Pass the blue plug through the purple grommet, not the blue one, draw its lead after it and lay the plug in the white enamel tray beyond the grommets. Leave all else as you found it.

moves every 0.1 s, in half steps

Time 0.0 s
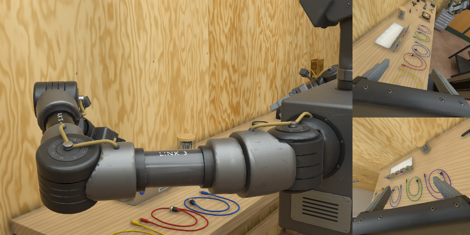C513 R582584636417553519544541580110e698530606 L462587531545559567587487453110e456561428

hold
R500496500 L500496500
R500486500e500486500 L500486500e500486500
R500472500e500470500 L500470500e500470500
R501456498e500458500 L500456500e500456500
R501446498e501450498 L500446500e499450502
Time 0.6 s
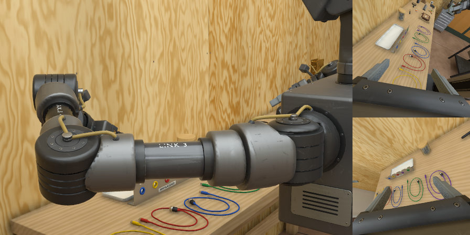C513 R582579636417553519544541580110e698526606 L462582531545559567587486453110e456556428

R500440500e501446496 L500440500e499446502
R500446500e499448497 L500446500e500450500
R500452500e500454500 L501452498e500454500
R500454500e500454500 L501456498e500454500
R500454500e500454500 L500454500e500454500
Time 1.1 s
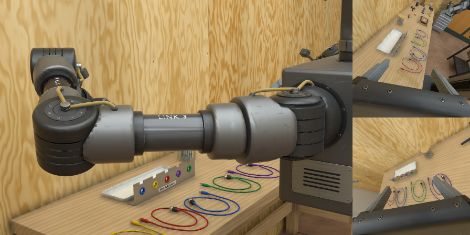C513 R581567636417553519544541580110e698513605 L462569531545559567587487453110e456544429

R500454500e500454500 L500456500e500454500
R500456500e499456502 L500456500e500456500
R500454500e500454500 L500452500e500452500
R500456500e500454500 L500454500e500454500
R500456500e500456500 L500456500e500456500
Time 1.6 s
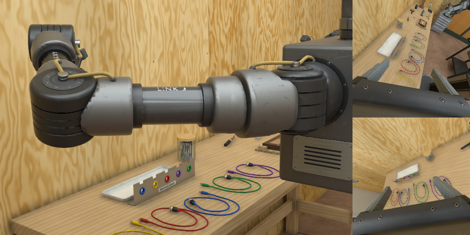C513 R582556636417553519544541580110e698502605 L462558531545559567587487453110e456533429

R500460500e499458502 L500462500e500460500
R500468500e500462504 L500468500e501462498
R500482500e500476504 L500482500
hold
hold
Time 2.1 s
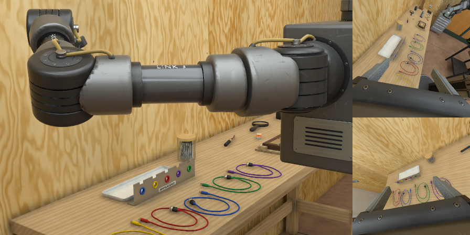C513 R582549636417553519544541580110e698495606 L462552531545559567587486453110e456526428

hold
hold
hold
R489508500502498501496
R474522500503494503485
R448544501506488507500
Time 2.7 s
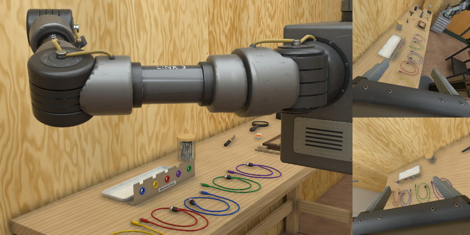C513 R580551635416552518542540581103e696497608 L462552531545559567587487453110e456526428

R428560501510486508480
R417572492514486508500
R417580482514486508488
R423582467513488505500 L501500498
R429584456512490503488
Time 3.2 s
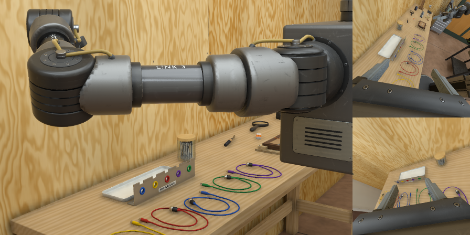C513 R561568633412545512530534589071e684520627 L462552531545559567587487453110e456526428

R434584450513494499500
R438588445512496496488
R443588443512498496500
R449586439511500494488
R453586436510502491500
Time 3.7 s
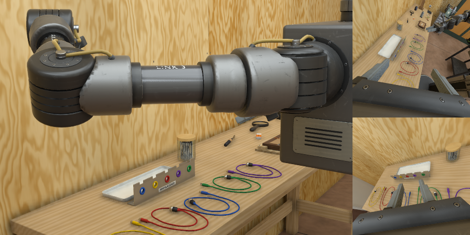C513 R547589620412546514528524593034e667548635 L462552531545559567587487453110e456526428

R453586436510504487492
R455590436510506485500
R456592439509508482496
R457596440510510480500e420630448
R458596444509514478500
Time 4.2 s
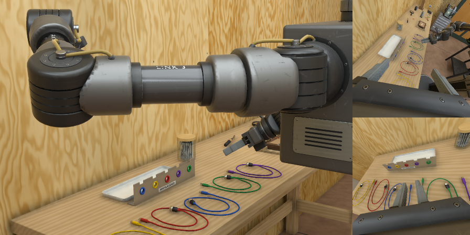C513 R535611605420555522535513593022e648578629 L462552531545559567587487453110e456526428

R459598453508514475500
R462596465506516474500
R471576482506512479500e444582426
R482554491504510484500e456546454
R489524500
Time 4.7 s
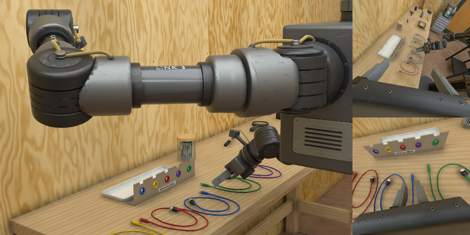C513 R528631597434567533545501589022e633601611 L462552531545559567587486453110e456526428

hold
hold
hold
hold
hold
R493506506
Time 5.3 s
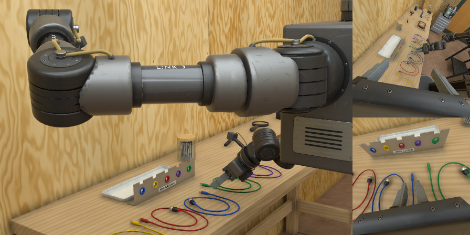C513 R527632597435568534546500589022e632601611 L462552531545559567587487453110e456526428

R487514510500500500497
R480524513
R478530513
R480528511
R486522507
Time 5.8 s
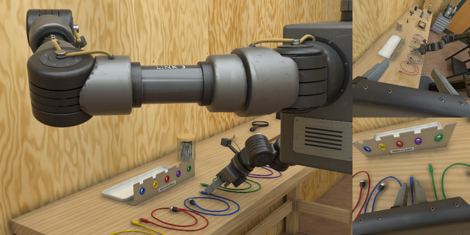C513 R522638600435568534546500589019e631603609 L462552531545559567587486453110e456526428

R492514503
R497510501
hold
R500502500
hold
R500500500500500500481
hold
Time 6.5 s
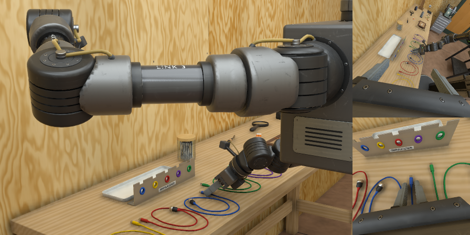C513 R521640601435568534546500589019e630604608 L462552531545559567587487453110e456526428

hold
hold
hold
hold
R497492503
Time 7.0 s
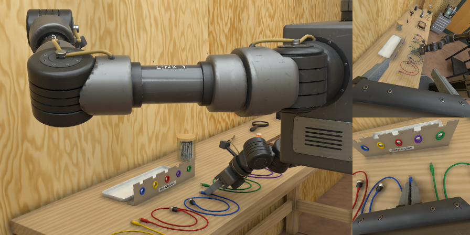C513 R521640601435568534546500589004e630604608 L462552531545559567587487453110e456526428

R494478509503504499500
R482462523505508498500
R466454547509514495500
R451460569509516493500
R443474583510518491500
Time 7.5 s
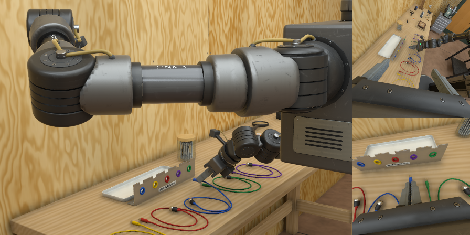C513 R514631610441568543554494584004e622603609 L462552531545559567587487453110e456526428

R447492572509516493500
R457498554508512497500
R474504528505506498500
hold
hold
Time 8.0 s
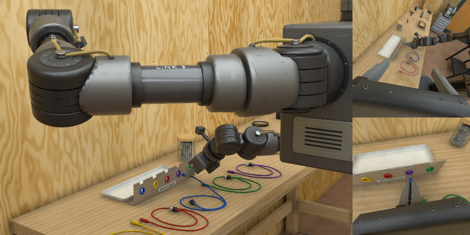C513 R507631620446567550559488580004e612601610 L462552531545559567587487453110e456526428

hold
hold
R494502504e497508490
R488504508499500502500
R480502511
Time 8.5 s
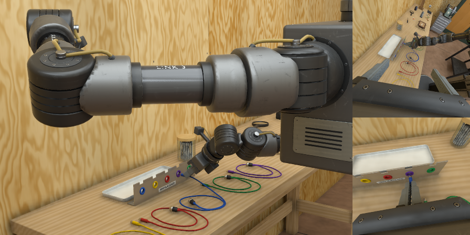C513 R505632621445567550559489580004e611602608 L462552531545559567587487453110e456526428

R479500515
R478498517
R481500516
R485498511
R490498509
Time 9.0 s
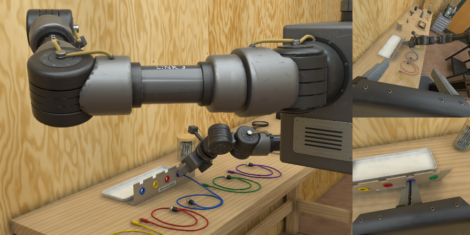C513 R501632624445567550559489580004e608603607 L462552531545559567587487453110e456526428

hold
R497500501500500500514
hold
R497500501
hold
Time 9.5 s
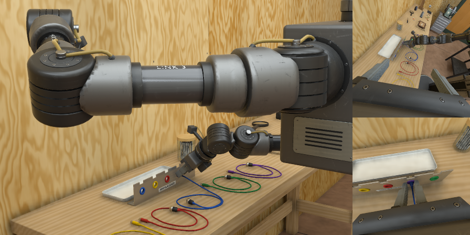C513 R500632624445567550559489580018e607603606 L462552531545559567587487453110e456526428

R499498502
R500494500497502497500
R501486498493502491500
R502476494486502481500
R506466496481502473500
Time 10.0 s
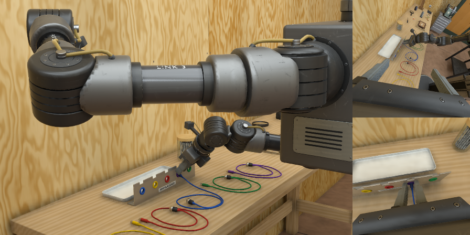C513 R500628624451574546559489580018e604605601 L462552531545559567587487453110e456526428

R508462497477504467500
R507464499475504466503 L500500500
R499472502474504468500
R490478509472504469505
R480486518469504470500
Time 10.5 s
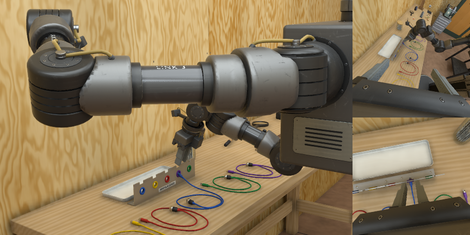C513 R500621625474592529559491580023e582605584 L462552531545559567587487453110e456526428

R472494521468504472503
R470504520469504475500
R474512517472504478500
R485524509479502483500
R497530503489502491500
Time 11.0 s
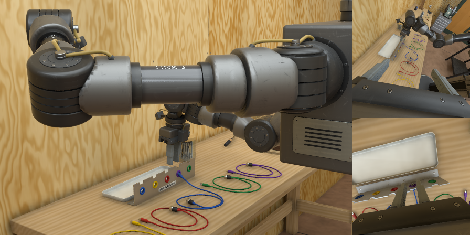C513 R495624628493600507560498580026e564589588 L462552531545559567587487453110e456526428

R503524499495500496500
hold
R502500501500500500500
hold
hold
R502516501
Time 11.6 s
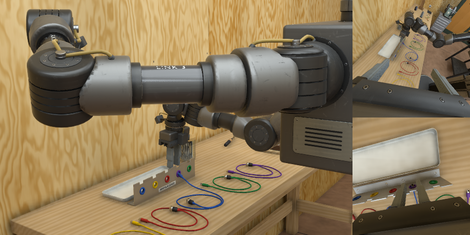C513 R495627628494600506560499580026e564588588 L462552531545559567587486453110e456526428

R504528500502500501497
R504534500
R503524499
R502512501
hold
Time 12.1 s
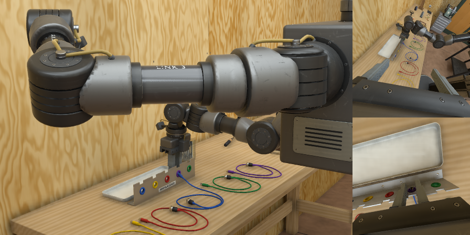C513 R496632628494600507560498580023e566590588 L462552531545559567587487453110e456526428

hold
R501500498500500500477
hold
hold
hold
R497500501
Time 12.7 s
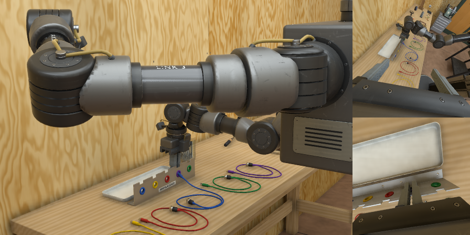C513 R496632628494600507560498580006e566591588 L462552531545559567587487453110e456526428

R490502509501500503500e492484514
R477504519503500503500
R463506528505500509500
R454508533506500511500
R454506533512500518500
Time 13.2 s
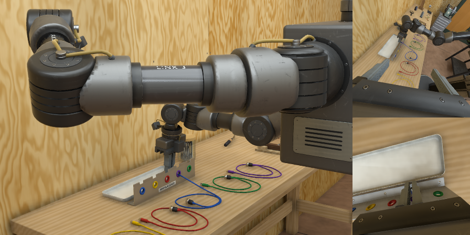C513 R490634632490599509560499580006e563584593 L462552531545559567587487453110e456526428

R457500532518498525500
R457500532522498531500
R456500534521498532500
R462502530520498532500
R467504523517498526500
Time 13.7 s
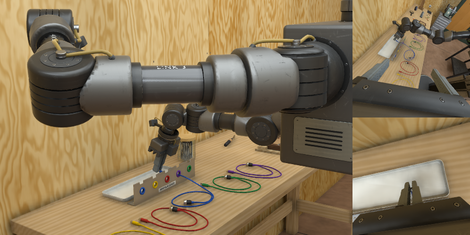C513 R479634640468592524559499581006e567586596 L462552531545559567587487453110e456526428

R475512518512500518500
R480518513
R487522510
R491520507
R497514503
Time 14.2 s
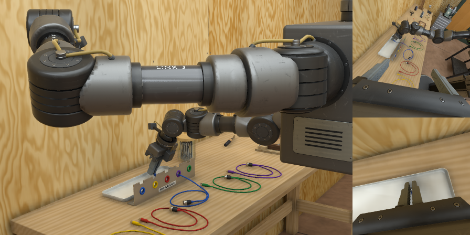C513 R475638643461588529559500581007e567585598 L462552531545559567587487453110e456526428

R499508502
hold
hold
hold
R500504500500500500519
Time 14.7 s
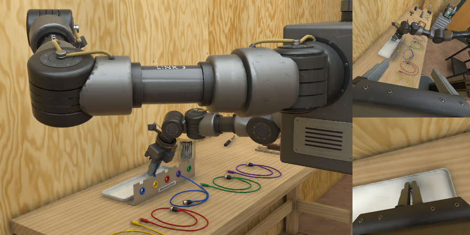C513 R475638644461588529559500581006e567584598 L462552531545559567587487453110e456526428

hold
hold
hold
hold
hold
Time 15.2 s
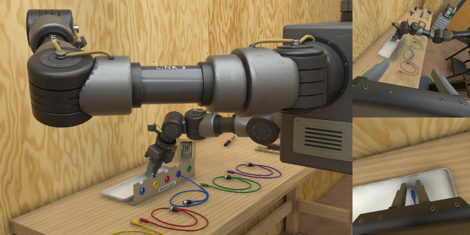C513 R474639644461588529559500581025e567584598 L462552531545559567587486453110e456526428

R503492499
R505482498501500503500
R509462493504500506500
R515440489505500509500e530536490
R524420484508500512518e538544485
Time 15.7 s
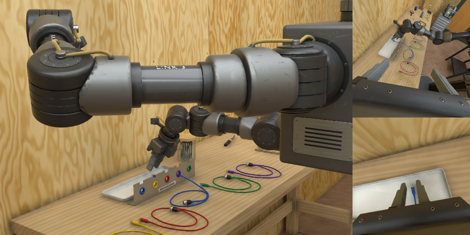C513 R477630642458585531559500581025e570589597 L462552531545559567587486453110e456526428

R533412477511500515500e544550483
R540416471513500516537
R541422469513500516500
R536436474511500515515
R527456481508500512500
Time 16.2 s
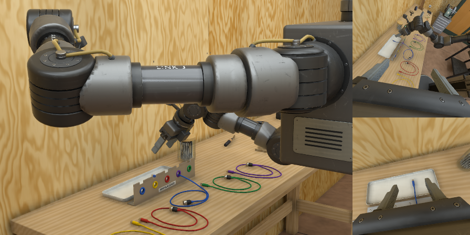C513 R485612636447576539559500581070e581600594 L462552531545559567587486453110e456526428

R518476488
R507490494
hold
hold
hold
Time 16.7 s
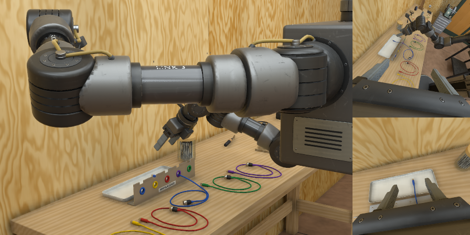C513 R487610635446574540559500581070e583601593 L462552531545559567587486453110e456526428

hold
hold
hold
hold
hold
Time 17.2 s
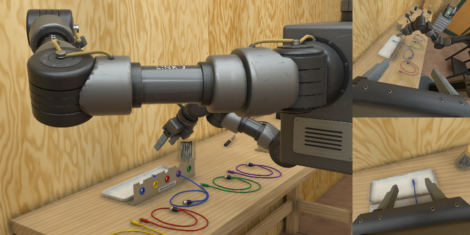C513 R487610634446574539559500581070e583601593 L462552531545559567587486453110e456526428

done
